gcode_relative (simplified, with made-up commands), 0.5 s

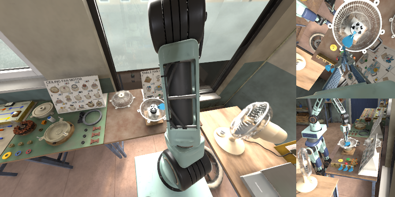R 456 -109 235, 1 -2 -100, 62 79 -1, 3. Base. Camera -3 121 789, 65 -12 -75, -18 -98 0

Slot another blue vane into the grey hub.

G91 G1 X19.6 Y83.2 Z-5.8 A0.1 B-0.2 C18.0 S0.0
